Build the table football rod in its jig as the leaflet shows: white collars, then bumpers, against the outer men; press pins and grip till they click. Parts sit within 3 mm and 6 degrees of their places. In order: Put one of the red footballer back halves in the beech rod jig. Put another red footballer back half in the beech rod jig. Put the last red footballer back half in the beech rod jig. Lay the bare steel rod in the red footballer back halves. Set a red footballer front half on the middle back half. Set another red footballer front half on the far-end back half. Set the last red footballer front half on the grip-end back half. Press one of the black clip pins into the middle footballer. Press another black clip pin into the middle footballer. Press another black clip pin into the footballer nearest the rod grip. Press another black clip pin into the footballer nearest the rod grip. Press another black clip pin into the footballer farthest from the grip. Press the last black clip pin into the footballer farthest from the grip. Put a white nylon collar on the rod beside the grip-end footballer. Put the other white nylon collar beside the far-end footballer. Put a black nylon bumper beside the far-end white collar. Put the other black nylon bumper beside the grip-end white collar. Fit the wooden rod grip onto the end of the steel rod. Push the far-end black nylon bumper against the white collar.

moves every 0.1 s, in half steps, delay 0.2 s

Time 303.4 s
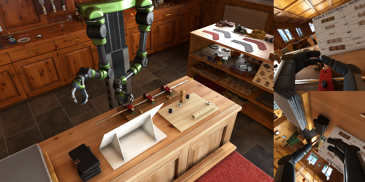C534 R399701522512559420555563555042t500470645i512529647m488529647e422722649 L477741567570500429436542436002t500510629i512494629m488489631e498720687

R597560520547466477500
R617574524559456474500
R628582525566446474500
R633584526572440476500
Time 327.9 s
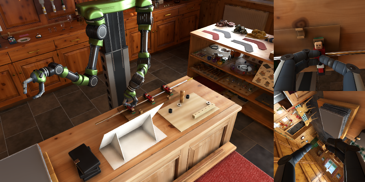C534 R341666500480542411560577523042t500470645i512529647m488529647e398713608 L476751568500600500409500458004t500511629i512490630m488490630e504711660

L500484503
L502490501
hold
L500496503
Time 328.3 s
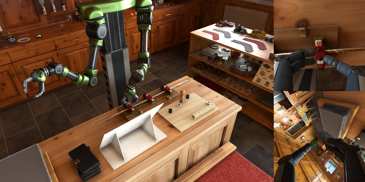C534 R341665500480542411560577523042t500470645i512529647m488529647e398713608 L476747568500600500409500458019t500519629i512482631m488483631e504710659

hold
hold
hold
hold
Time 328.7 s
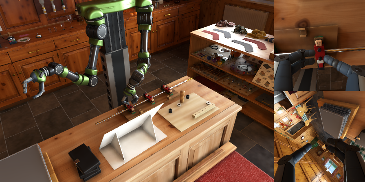C534 R341665500480542411560577523042t500470645i512529647m488529647e398713608 L476747568500600500409500458019t500519629i512482631m488483631e504710659

L500492503
L500482503
L500464503
L500450503
L500444503
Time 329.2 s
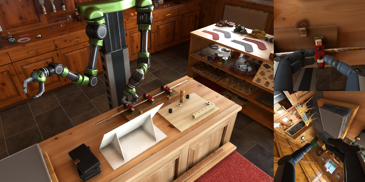C534 R341665500480542411560577523042t500470645i512529647m488529647e398713608 L476745568500600500409500458019t500519629i512482631m488483631e504710659

L500446503
L500462503
hold
hold
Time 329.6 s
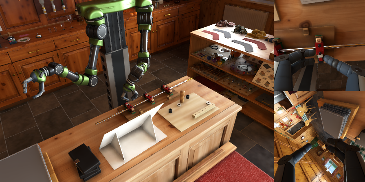C534 R341665500480542411560577523042t500470645i512529647m488529647e398713608 L476737568500600500409500458019t500519629i512482631m488482631e504709657

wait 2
Lm500499500
Lt500507507i500493506m500493506
Lt500525516i500476515m500476515
Lt500544516i500457516m500457516
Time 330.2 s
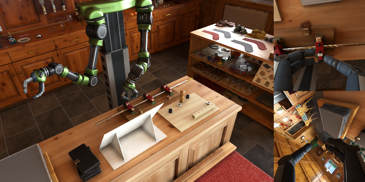C534 R341665500480542411560577523042t500470645i512529647m488529647e398713608 L476736568500600500409500458020t500519629i512482631m488482631e504709656

Lt500544509i500453508m500453508
hold
Lt500516498i500484498m500484498
hold
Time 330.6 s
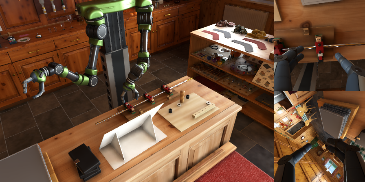C534 R341665500480542411560577523042t500470645i512529647m488529647e398713608 L476736568500600500409500458100t500559647i512442649m488442648e504709656

hold
L512498497498498499500
L527496490494496498500t500496500i500505500m500505500
L553502479488492496500t500488500i500512500m500512500
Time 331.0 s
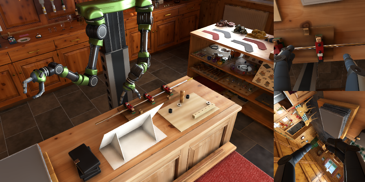C534 R341665500480542411560577523042t500470645i512529647m488529647e398713608 L476736568500600500409500458126t500575645i512426646m488426646e504709656

L579508471482488494500t500488500i500512500m500512500
L612518466476484492500t500489500i500511500m500511500
L637524462471480489500t500489500i500511500m500511500
L655526465471478486500t500489500i500511500m500512500
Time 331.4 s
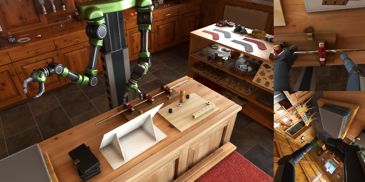C534 R341665500480542411560576523042t500470645i512529647m488529647e398713608 L483736565502600495411499455111t500565646i512437647m488437647e506709657

L663524469471476481500t500489500i500511500m500511500
L667524477474476481500t500489500i500511500m500512500
L669522483475476479500t500489500i500511500m500512500
L670522492477476478500t500489500i500512500m500512500
